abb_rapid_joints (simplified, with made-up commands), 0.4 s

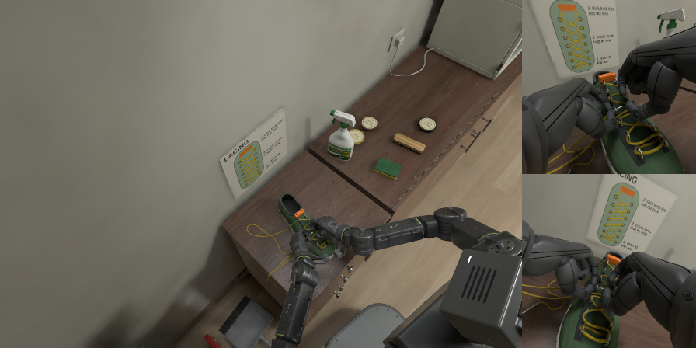R joints 31 27 -66 109 -11 -62 87, 508 5 96, 33 36 -87, 94 -8 33, 5, tips 15 27 91, 15 51 91, 6 37 62, -8 34 55, -18 33 50. L joints 29 37 -61 104 3 -31 87, 516 27 76, 20 -62 -76, -97 1 -26, 0, tips 15 -32 91, 16 -44 92, 6 -37 54, -8 -35 49, -18 -34 44. Torso joints 779. Base. Camera 193 322 1295, 46 -22 -86, -59 -80 -10
T_ROB_R: MoveAbsJ [31.3,26.9,-65.9,109.4,-11.2,-61.5,87.3], v10, fine, tool0;
T_ROB_R: g_MoveTo 5.0;
T_ROB_R: Set_thumb [14.6,26.6,90.6];
T_ROB_R: Set_index [15.0,51.4,91.2];
T_ROB_R: Set_middle [5.6,36.9,62.3];
T_ROB_R: Set_ring [-8.3,34.3,55.5];
T_ROB_R: Set_little [-18.3,32.6,50.1];
T_ROB_L: MoveAbsJ [28.9,36.8,-61.5,103.5,3.3,-31.1,86.6], v10, fine, tool0;
T_ROB_L: g_MoveTo 0.0;
T_ROB_L: Set_thumb [14.8,-32.3,90.9];
T_ROB_L: Set_index [15.8,-44.0,92.0];
T_ROB_L: Set_middle [5.9,-37.5,54.1];
T_ROB_L: Set_ring [-8.3,-35.2,48.5];
T_ROB_L: Set_little [-18.4,-34.2,44.2];
Set_torso [779.5];
Set_base [0.0,0.0,0.0];

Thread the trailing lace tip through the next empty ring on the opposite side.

T_ROB_R: MoveAbsJ [31.9,25.0,-67.4,105.3,-12.4,-60.1,88.5], v50, fine, tool0;
T_ROB_R: g_MoveTo 4.7;
T_ROB_R: Set_thumb [14.7,25.8,90.6];
T_ROB_R: Set_index [14.9,51.3,91.1];
T_ROB_R: Set_middle [5.6,36.2,61.7];
T_ROB_R: Set_ring [-8.3,34.4,55.6];
T_ROB_R: Set_little [-18.1,32.6,50.2];
T_ROB_L: MoveAbsJ [28.9,36.8,-61.5,103.5,3.3,-31.0,86.6], v10, fine, tool0;
T_ROB_L: Set_thumb [15.4,-37.2,88.6];
T_ROB_L: Set_index [16.7,-39.2,89.0];
T_ROB_L: Set_middle [5.8,-37.5,54.9];
T_ROB_L: Set_ring [-8.3,-35.2,48.3];
T_ROB_L: Set_little [-18.2,-34.2,44.2];
Set_base [0.0,0.1,0.0];
